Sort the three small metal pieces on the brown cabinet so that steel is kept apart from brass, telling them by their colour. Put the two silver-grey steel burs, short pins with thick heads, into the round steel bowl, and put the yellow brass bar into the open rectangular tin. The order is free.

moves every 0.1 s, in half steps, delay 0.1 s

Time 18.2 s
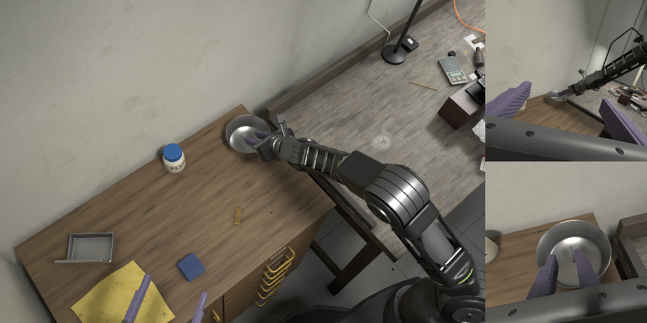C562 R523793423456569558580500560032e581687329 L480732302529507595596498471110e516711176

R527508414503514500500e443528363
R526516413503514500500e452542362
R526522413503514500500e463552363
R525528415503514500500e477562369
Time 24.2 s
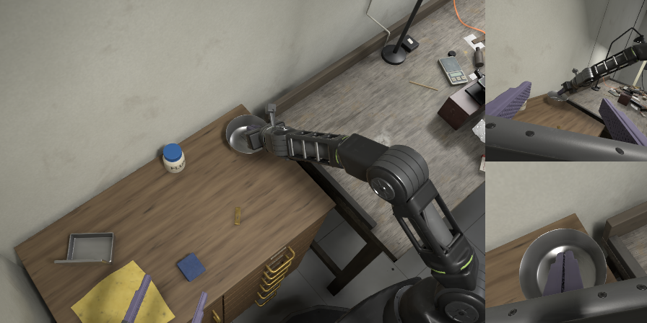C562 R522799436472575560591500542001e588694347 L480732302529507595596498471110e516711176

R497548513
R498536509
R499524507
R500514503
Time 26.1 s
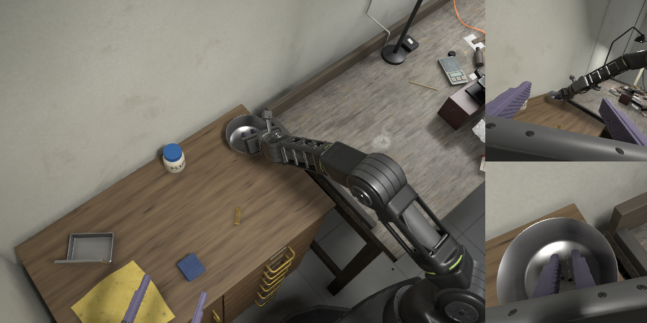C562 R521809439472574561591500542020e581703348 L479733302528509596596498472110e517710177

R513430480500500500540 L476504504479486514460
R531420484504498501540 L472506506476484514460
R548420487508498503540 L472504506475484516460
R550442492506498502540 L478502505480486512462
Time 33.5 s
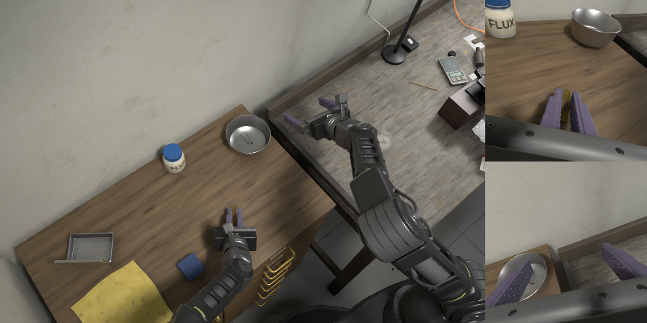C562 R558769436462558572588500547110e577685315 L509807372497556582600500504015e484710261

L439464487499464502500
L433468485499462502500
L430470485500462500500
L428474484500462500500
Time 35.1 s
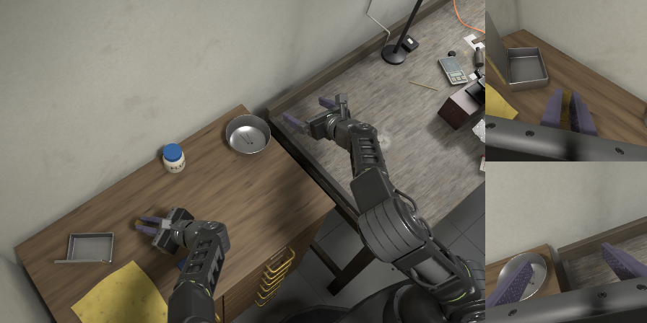C562 R558769436462558572588500547110e577685315 L445792355425558531538500592015e492700267

L427504473502462501500
L426506471500464500500
L427508473500464500500
L436510474500468500500
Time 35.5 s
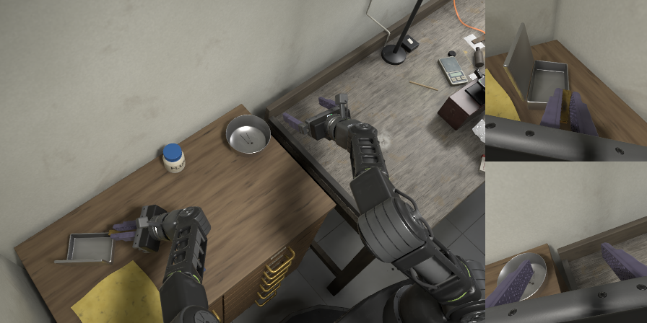C562 R558769436462558572588500547110e577685315 L427794349419557508510500599015e490708273

L448510479502474501500
L461510484500480503500
L474508487499486502500
L488502493500494500500
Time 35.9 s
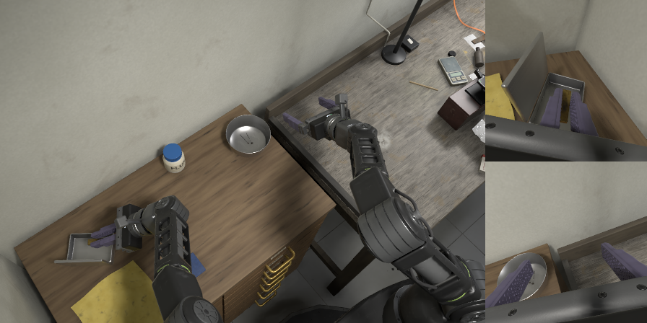C562 R558769436462558572588500547110e577685315 L415797345419557491489500599015e490717279

hold
hold
L503498500
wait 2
L495510496
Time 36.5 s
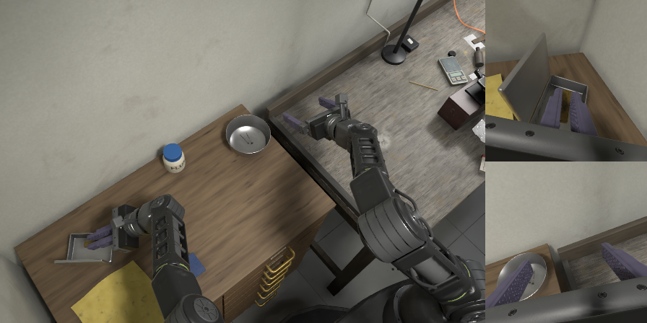C562 R558769436462558572588500547110e577685315 L413797344419557489486500599015e490718280

L489526494
L485538493502500501500
L485542493
L488536496
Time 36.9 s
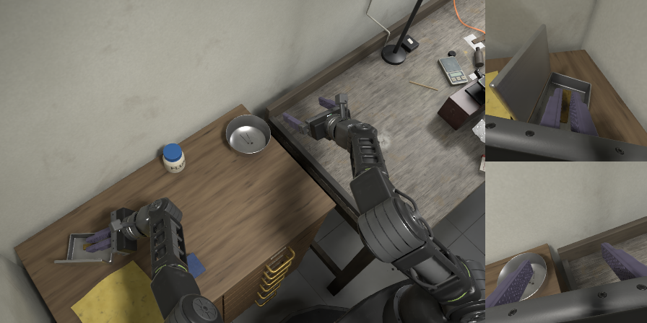C562 R558769436462558572588500547110e577685315 L411803343419557488486500599015e489722280

L491526498
L494518498
L497512498
L498504499
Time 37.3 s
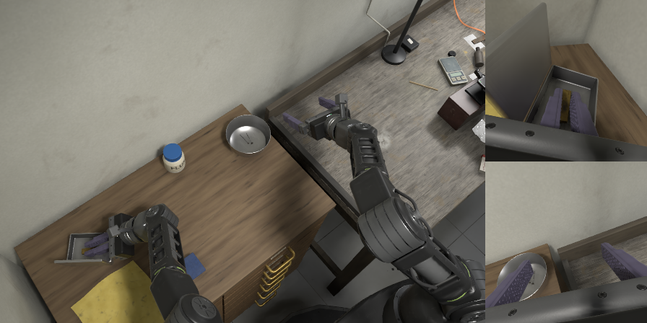C562 R558769436462558572588500547110e577685315 L408810342419557489486500599015e489728282

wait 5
L503496500
hold
hold
hold
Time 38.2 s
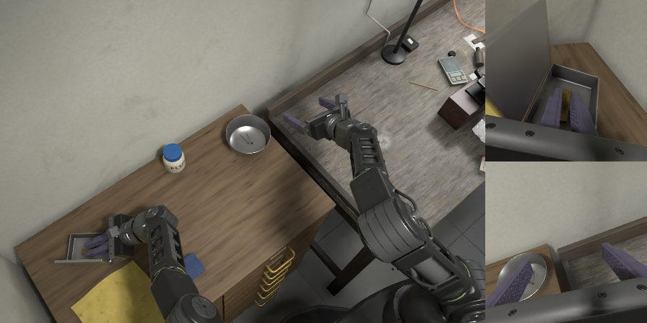C562 R558769436462558572588500547110e577685315 L408810343419557489486500599015e489728282

L501498498500498500510
L501498498500498500508
hold
hold
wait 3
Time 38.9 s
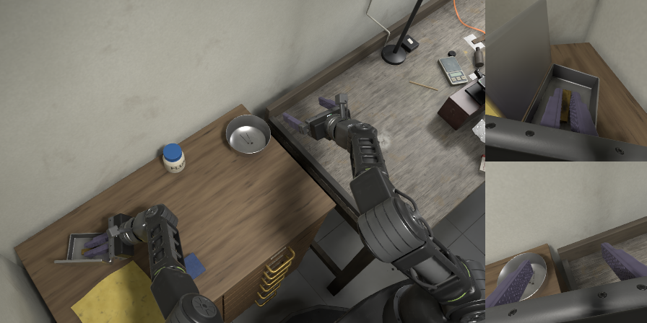C562 R558769436462558572588500547110e577685315 L408811343419557488485500599015e489729282

hold
hold
hold
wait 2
L508482499
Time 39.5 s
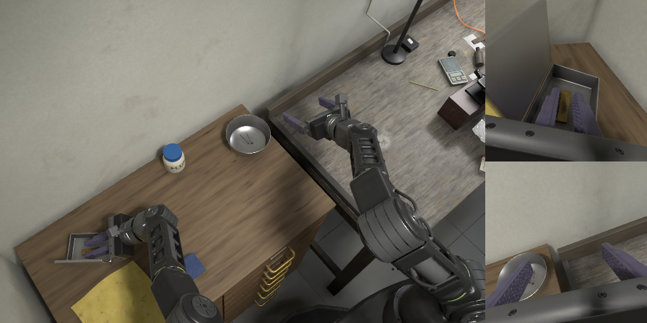C562 R558769436462558572588500547110e577685315 L408810343419557488485500599023e489729282

L514466501
L522450502
L532440502
L549436506e516444500
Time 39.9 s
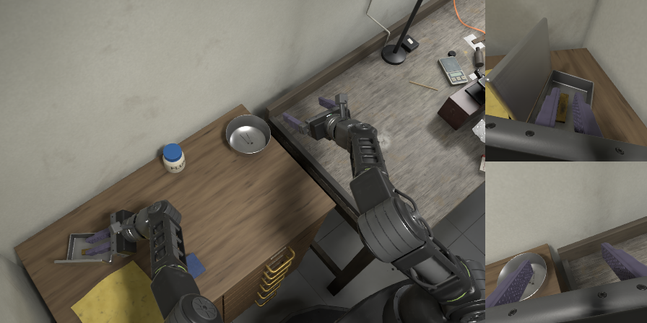C562 R558769436462558572588500547110e577685315 L411802343419557488485500599023e489723281

L567440510e532432511
L577446510e545430521
L579454510497500500540e553436524
L572460509497500500540e551448523
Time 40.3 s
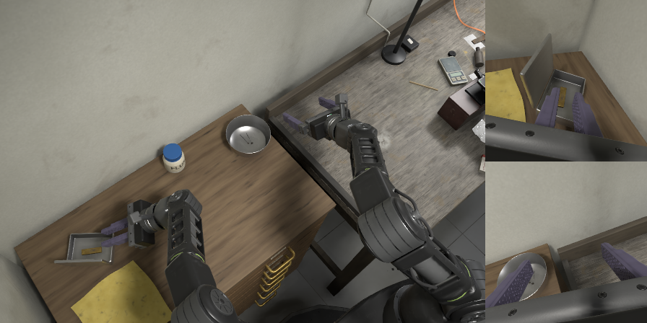C562 R558769436462558572588500547110e577685315 L426790345419557489486499599023e496708282

L562468506500498500540e548458520
L547478505500498500540e539470516
L535484505498498499540e524484512
L517492501498498499540
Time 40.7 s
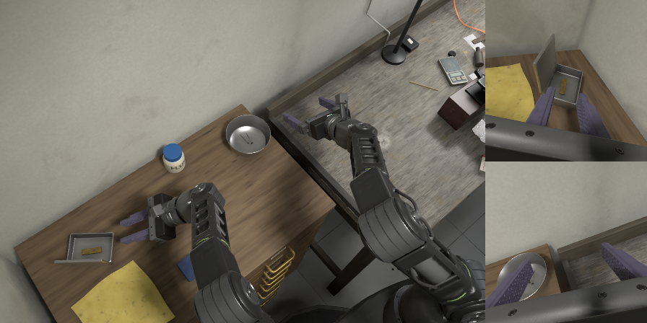C562 R558769436462558572588500547110e577685315 L438784347418557489486500599041e506698285

L506496499500500500540
L502498497500500500540
L501498498500500500540
L501500498500500500538
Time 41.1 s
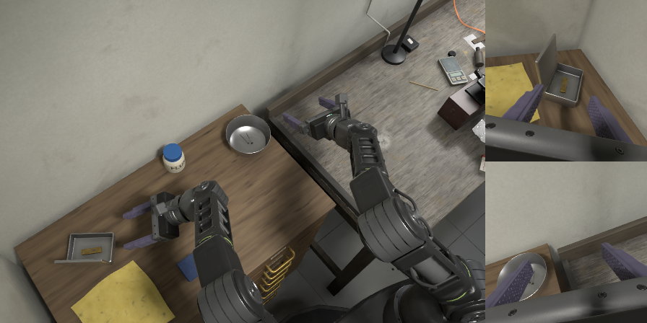C562 R558769436462558572588500547110e576685315 L440783347419557488486500599077e507697286

hold
L501498498
hold
hold
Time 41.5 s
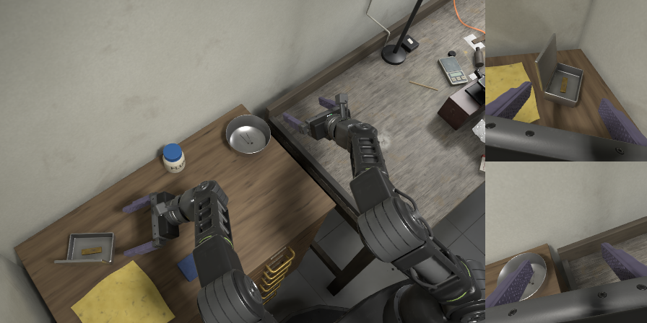C562 R558769436462558572588500547110e577685315 L439783347419557488486500599110e507697286

hold
hold
hold
hold
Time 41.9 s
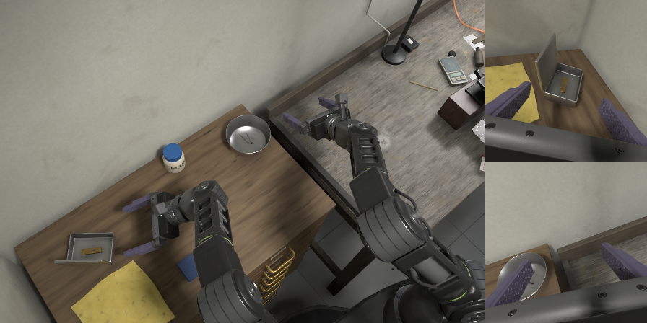C562 R558769436462558572588500547110e577685315 L439783347419557488486500599110e507697286

hold
hold
hold
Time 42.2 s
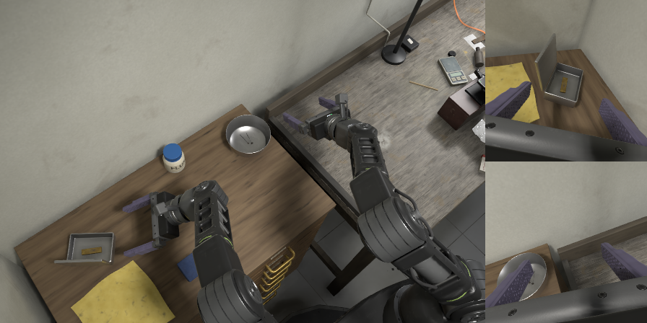C562 R558769436462558572588500547110e577685315 L439783347419557488486500599110e507697286

hold
hold
hold
hold
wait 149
done
